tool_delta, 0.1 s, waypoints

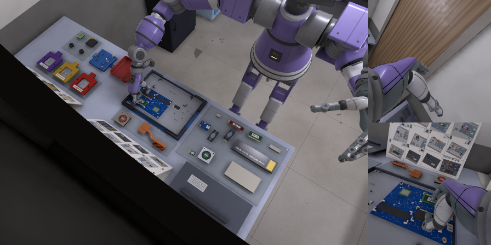R -227 1073 669, 32 94 -14, -58 7 -81, 21, tips 16 21 107, 17 71 106, 6 43 74, -10 41 66. L 304 514 228, -91 24 -32, -34 -5 94, 96, tips 15 12 123, 21 -106 124, 4 -106 125, -13 -107 122. Base. Camera 1089, -3 90 44, 100 3 0

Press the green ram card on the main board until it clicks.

R523492482502500500504t500499500i498505504m500500500r500500500 L501501500500500500500 B500500500
